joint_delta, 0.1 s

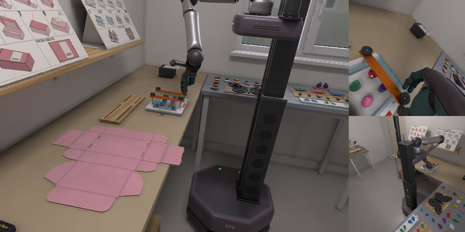R joints 17 97 33 108 57 -78 3, 357 8 865, 0 0 -100, 30 -95 0, 35, tips 15 22 124, 24 71 125, 6 72 125, -10 41 64, -21 39 58. Torso joints 964. Base. Camera 188 1274 1294, 15 -90 -42, -98 -20 7

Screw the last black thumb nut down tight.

R460464381575262556428499t500500500i500500500m500500500r500500501l501500501 T499 B500500500
